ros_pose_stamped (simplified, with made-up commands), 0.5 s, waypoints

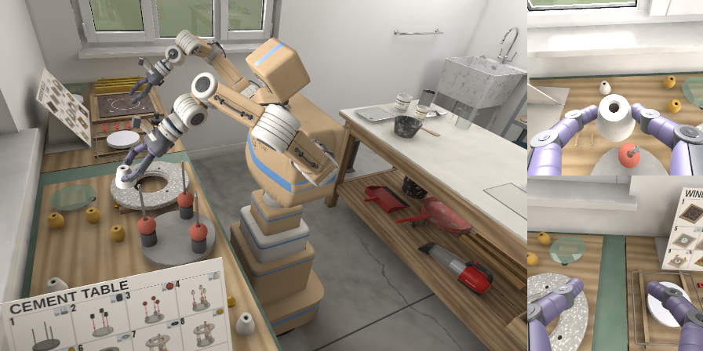R 510 -379 1105, 77 1 -64, 1 -100 0, 70, tips 0 -43 146, 0 43 146. L 586 181 1130, 77 1 -64, 1 -100 0, 32, tips 0 24 145, 0 -24 146. Base. Camera 571 923 1634, -38 -72 -59, -91 41 8
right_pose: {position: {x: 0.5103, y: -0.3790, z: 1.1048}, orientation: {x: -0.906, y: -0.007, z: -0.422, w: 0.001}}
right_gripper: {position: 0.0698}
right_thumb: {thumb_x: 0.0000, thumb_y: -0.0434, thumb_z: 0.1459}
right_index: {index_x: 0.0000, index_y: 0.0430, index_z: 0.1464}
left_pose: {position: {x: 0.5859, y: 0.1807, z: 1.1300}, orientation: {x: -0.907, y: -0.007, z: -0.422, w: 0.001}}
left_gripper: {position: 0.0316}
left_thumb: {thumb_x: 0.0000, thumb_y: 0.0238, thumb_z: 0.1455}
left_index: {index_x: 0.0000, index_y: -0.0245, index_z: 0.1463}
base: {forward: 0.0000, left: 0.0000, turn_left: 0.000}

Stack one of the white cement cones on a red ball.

right_pose: {position: {x: 0.5096, y: -0.3796, z: 1.1050}, orientation: {x: -0.906, y: -0.007, z: -0.423, w: 0.001}}
right_thumb: {thumb_x: 0.0000, thumb_y: -0.0442, thumb_z: 0.1458}
left_pose: {position: {x: 0.5548, y: 0.1527, z: 1.1108}, orientation: {x: -0.906, y: -0.007, z: -0.422, w: 0.001}}
left_gripper: {position: 0.0169}
left_thumb: {thumb_x: 0.0000, thumb_y: 0.0020, thumb_z: 0.1374}
left_index: {index_x: 0.0000, index_y: 0.0072, index_z: 0.1328}
base: {forward: 0.0001, left: 0.0000, turn_left: -0.001}
